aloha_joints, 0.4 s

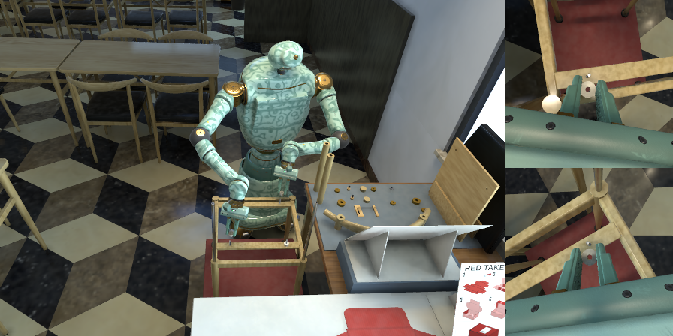R joints 82 46 -91 75 69 -72 -85, 655 -388 772, 43 -27 -86, -52 -85 0, 21. L joints 66 9 -84 100 58 -93 -98, 474 -84 773, 42 -28 -86, -56 -83 0, 20. Torso joints 246. Base. Camera 1610 -645 1976, -72 25 -65, 29 96 5
[1.145, 0.154, -1.462, 1.741, 1.009, -1.618, -1.702, 0.18, 1.437, 0.809, -1.590, 1.317, 1.209, -1.248, -1.491, 0.19, 0.246, 0.000, 0.000, 0.000]

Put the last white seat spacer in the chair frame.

[1.151, 0.133, -1.461, 1.691, 1.002, -1.587, -1.730, 0.00, 1.436, 0.786, -1.583, 1.256, 1.215, -1.222, -1.536, 0.00, 0.246, 0.000, 0.000, 0.000]
